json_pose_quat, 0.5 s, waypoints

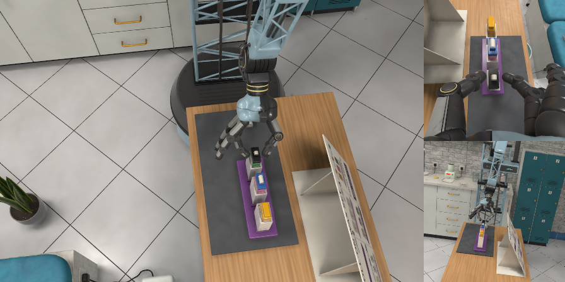R 668 -12 179, 64 -4 -77, -6 -100 1, 33, tips 0 -29 175, 30 110 168, 0 27 177, -30 110 168. Camera 1148 -178 1229, -45 3 -89, 9 100 -1
{"arm": {"position": [0.668, -0.012, 0.179], "rotation": [0.014, 0.939, -0.026, 0.342], "gripper": 0.033, "thumb": [0.000, -0.029, 0.175], "index": [0.030, 0.110, 0.168], "middle": [0.000, 0.027, 0.177], "ring": [-0.030, 0.110, 0.168]}}

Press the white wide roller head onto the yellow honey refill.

{"arm": {"position": [0.645, -0.009, 0.205], "gripper": 0.031, "thumb": [0.000, -0.029, 0.176], "index": [0.030, 0.124, 0.158], "middle": [0.000, 0.027, 0.178], "ring": [-0.030, 0.124, 0.158]}}
